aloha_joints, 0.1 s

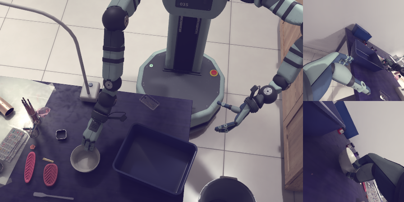R joints 106 11 8 71 17 27 -8, 707 -324 38, 36 -25 -90, 90 -16 40, 0, tips 13 31 104, 20 42 106, 5 45 105, -9 33 55. L joints 107 49 26 98 -34 -11 10, 545 145 119, -3 -99 -17, -95 -2 30, 81, tips 13 10 103, 18 -89 104, 3 -89 105, -11 -90 102. Torso joints 645. Camera 1265 -34 1434, -49 -5 -87, -13 99 2
[1.864, 0.864, 0.456, 1.706, -0.591, -0.196, 0.168, 1.00, 0.013, 0.010, 0.103, 0.018, -0.089, 0.104, 0.003, -0.089, 0.105, -0.011, -0.090, 0.102, 1.855, 0.199, 0.141, 1.231, 0.293, 0.466, -0.140, 0.00, 0.013, 0.031, 0.104, 0.020, 0.042, 0.106, 0.005, 0.045, 0.105, -0.009, 0.033, 0.055, 0.645]

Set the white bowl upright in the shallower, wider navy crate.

[1.865, 0.864, 0.456, 1.706, -0.591, -0.196, 0.167, 1.00, 0.013, 0.010, 0.103, 0.018, -0.089, 0.104, 0.003, -0.089, 0.105, -0.011, -0.090, 0.102, 1.931, 0.202, 0.139, 1.283, 0.305, 0.445, -0.144, 0.00, 0.014, 0.044, 0.099, 0.018, 0.036, 0.103, 0.004, 0.039, 0.102, -0.009, 0.033, 0.052, 0.645]
